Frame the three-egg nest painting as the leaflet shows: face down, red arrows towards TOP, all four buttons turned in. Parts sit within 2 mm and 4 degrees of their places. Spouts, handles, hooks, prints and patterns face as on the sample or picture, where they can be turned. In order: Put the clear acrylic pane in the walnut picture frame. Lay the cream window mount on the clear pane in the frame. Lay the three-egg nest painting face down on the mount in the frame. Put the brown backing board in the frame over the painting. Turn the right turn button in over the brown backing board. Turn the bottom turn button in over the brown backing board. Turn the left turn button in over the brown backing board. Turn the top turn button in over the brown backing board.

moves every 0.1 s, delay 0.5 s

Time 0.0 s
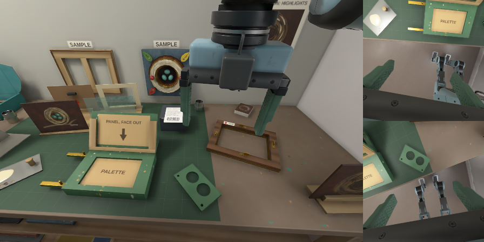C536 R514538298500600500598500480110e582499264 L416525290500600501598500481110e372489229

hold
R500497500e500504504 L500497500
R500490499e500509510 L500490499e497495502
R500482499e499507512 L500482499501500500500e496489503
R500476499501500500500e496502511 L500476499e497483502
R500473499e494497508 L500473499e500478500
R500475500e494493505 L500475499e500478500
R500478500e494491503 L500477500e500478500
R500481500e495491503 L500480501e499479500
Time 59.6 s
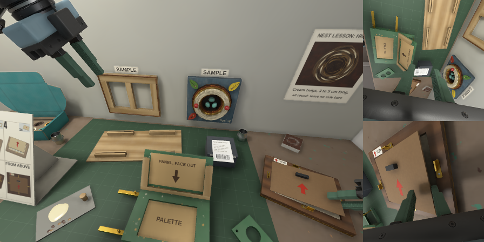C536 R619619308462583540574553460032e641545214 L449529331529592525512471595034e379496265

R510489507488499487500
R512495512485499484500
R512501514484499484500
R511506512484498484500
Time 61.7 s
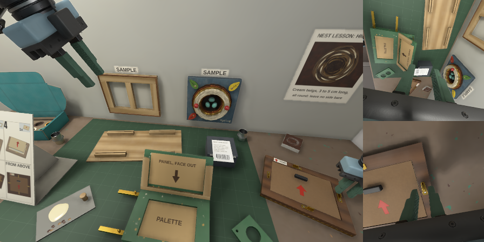C536 R630618314499600501588501453020e632539240 L449529331529592525512471595034e379497266

R500508500
R500514500500498500500e500511501
R499516500500486500500
R497516501500473500500
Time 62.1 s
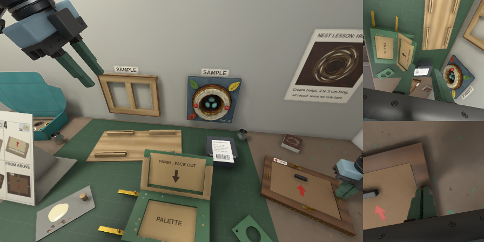C536 R630622314499600500588501453002e632540242 L449529331529592525512471595034e379496265

R495516500499461500500
R494515500499453500500
R494515498499447501500e500505501
R494515497499444501500e500504501
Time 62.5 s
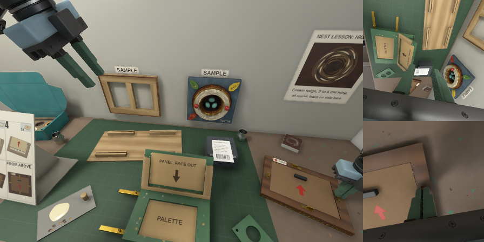C536 R631623315500600501589501455002e632542243 L449529331529592525512471595034e379497266

R495515496499445500500e501506499
R496515496499449500500e501506499
R497515495499455500500e501505499
R498513496499464500500
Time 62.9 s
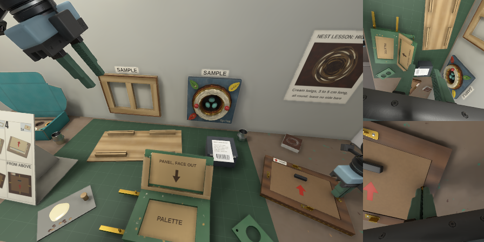C536 R629623315500600501599500513002e632544242 L449530331529592525512471595034e379497266

R500507498
R501500499499497500514
R501499500
hold
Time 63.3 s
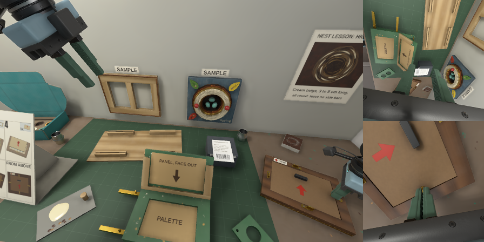C536 R626622314499600501563500577002e633543241 L449529331529592525512471595034e379497266

hold
R499498499500500500504
R499491499
R495482499
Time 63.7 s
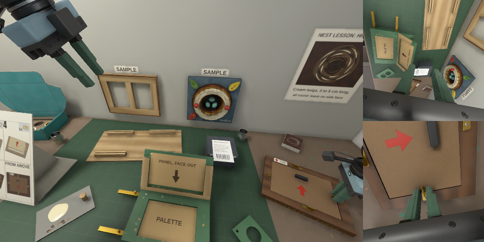C536 R625622312499600500546500589016e633543239 L449529330529593525512471595034e378496265

R477480494
R459485488e502489493
R450493485500501500500e500491498
R450500485e499495501
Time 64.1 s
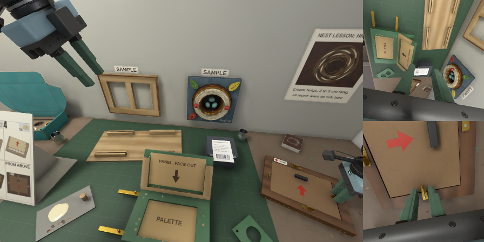C536 R625621312499600500546500589020e633543239 L449529330529592525512471595034e379496265

R460505488
R474507491500501501500
R487505496
hold
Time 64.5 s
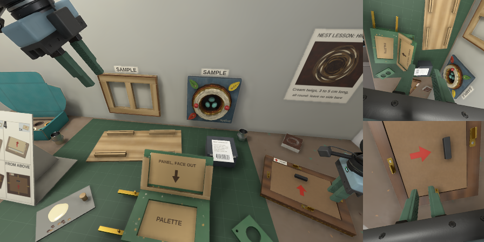C536 R613614309500600500546500589020e634540237 L449529331529592525512471595034e379496265

hold
R500500500
R500501500
R500507499
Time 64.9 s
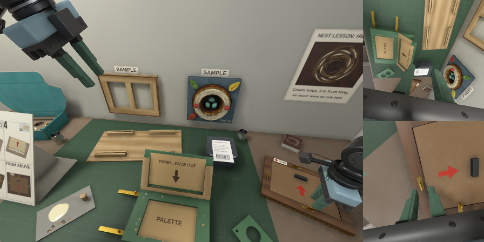C536 R599616304499600501547500588020e633539238 L449529331529593525512471595034e379496265

R500513499
R499516499
R499515499499500500480
R500509500
hold
